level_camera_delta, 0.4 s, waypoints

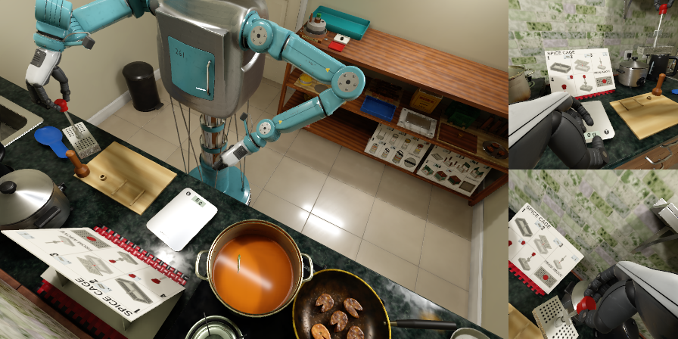R -486 547 605, 0 100 -1, -47 -1 -88, 21, tips 15 27 124, 25 62 125, 6 64 126. L -64 805 632, -56 77 30, 48 0 88, 12, tips 18 -28 107, 17 -66 108, 6 -44 74. Base. Camera 1841, 7 80 60, 100 -9 0

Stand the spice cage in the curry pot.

R503498498500500501485t504533487i497485494m500484493 L502501500500500500501t500500500i500500500m500500500 B499564500
